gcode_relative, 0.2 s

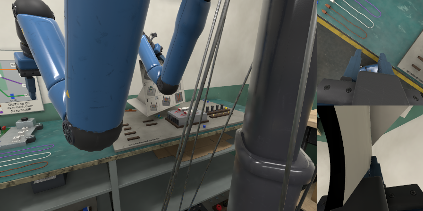R 324 -575 381, -37 -76 -54, 93 -25 -28, 7. L 510 59 289, 40 -14 -91, -34 -94 0, 38. Base. Camera 0 375 386, 34 -90 -28, -94 -35 -1

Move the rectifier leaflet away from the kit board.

T1 G91 G1 X37.8 Y42.5 Z-1.2 A0.0 B0.0 C7.2 S0.0
